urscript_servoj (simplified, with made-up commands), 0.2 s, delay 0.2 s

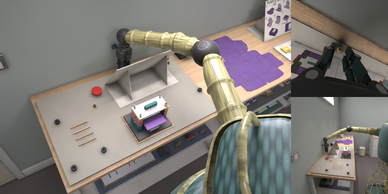R joints 98 35 55 57 -67 -69 15, 956 -411 62, 0 0 -100, 1 -100 0, 30. Torso joints 729. Base. Camera 130 248 1097, 43 -46 -78, -65 -76 10
servoj([1.7026, 0.6166, 0.9665, 0.9957, -1.1763, -1.2042, 0.2608])
rq_move(187)
set_torso([0.729])
set_base([0.000, 0.000, 0.0000])

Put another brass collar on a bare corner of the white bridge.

servoj([1.6995, 0.6164, 0.9645, 0.9959, -1.1778, -1.1976, 0.2609])
